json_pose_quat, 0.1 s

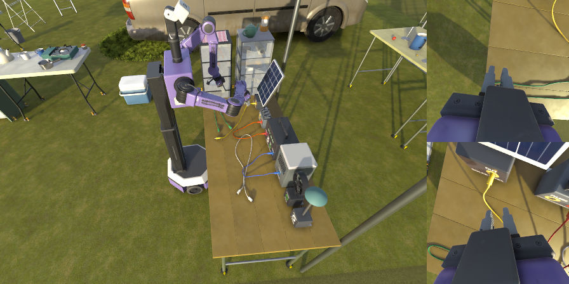R 532 5 93, 34 17 -92, 46 -89 0, 24. L 380 203 102, 37 -5 -93, -13 -99 0, 17. Base. Camera 116 -1278 1154, 6 66 -75, 99 -15 -4
{"right": {"position": [0.532, 0.005, 0.093], "rotation": [0.045, -0.953, -0.231, -0.191], "gripper": 0.024}, "left": {"position": [0.380, 0.203, 0.102], "rotation": [0.012, 0.979, -0.062, 0.192], "gripper": 0.017}, "base": [0.000, 0.000, 0.000]}

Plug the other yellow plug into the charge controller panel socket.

{"right": {"position": [0.492, -0.027, 0.095], "rotation": [0.078, -0.894, -0.405, -0.173]}, "left": {"position": [0.379, 0.204, 0.102], "rotation": [0.011, 0.979, -0.062, 0.193]}}
